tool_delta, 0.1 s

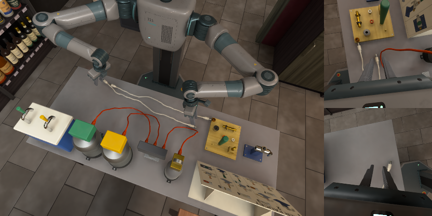R -356 1001 670, -28 96 8, 59 11 80, 32. L 222 983 412, 25 95 -19, -37 -9 -93, 32. Base. Camera 1081, 4 90 44, 100 -4 0

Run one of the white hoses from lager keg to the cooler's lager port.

R502549521493507511500 L487494539505503493500 B500500500
